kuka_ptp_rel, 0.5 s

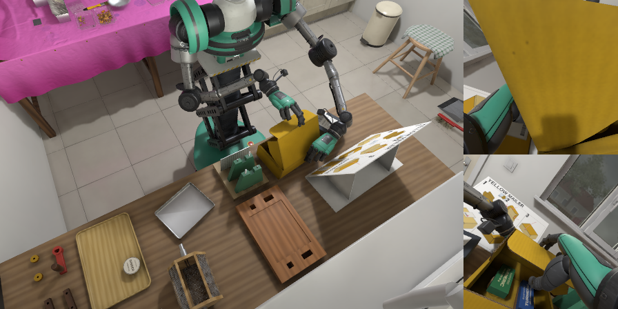R joints 18 13 -52 123 -33 -71 49, 463 31 987, 57 8 -82, 81 9 58, 73, tips 15 9 125, 24 98 124, 6 97 122, -10 40 66, -21 39 60. L joints 59 26 -64 51 -57 52 97, 594 54 858, 11 -40 -91, -23 88 -41, 0, tips 16 -47 122, 25 -50 126, 5 -45 123, -10 -42 59, -21 -41 53. Torso joints 300. Base. Camera 970 -570 1883, -46 29 -84, 49 87 3

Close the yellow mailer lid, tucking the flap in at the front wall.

R: PTP_REL {A1 1.14, A2 0.61, A3 -0.42, A4 -0.26, A5 1.95, A6 -1.46, A7 0.37}
R: GRIP(59.2)
R: SET_thumb({thumb_x 0.2, thumb_y 5.4, thumb_z 0.0})
R: SET_index({index_x -0.1, index_y -1.3, index_z 0.2})
R: SET_middle({middle_x -0.3, middle_y -1.5, middle_z 0.0})
R: SET_ring({ring_x 0.0, ring_y 0.1, ring_z -1.9})
R: SET_little({little_x -0.3, little_y 0.5, little_z -1.5})
L: PTP_REL {A1 0.01, A2 -0.08, A3 -0.02, A4 -0.12, A5 0.06, A6 0.10, A7 0.08}
L: GRIP(0.1)
L: SET_thumb({thumb_x 3.3, thumb_y -13.4, thumb_z -9.2})
L: SET_index({index_x -2.7, index_y 8.5, index_z -4.2})
L: SET_middle({middle_x -0.5, middle_y 6.2, middle_z -4.1})
L: SET_ring({ring_x 0.1, ring_y -1.5, ring_z -3.5})
L: SET_little({little_x -0.8, little_y -1.1, little_z -2.2})
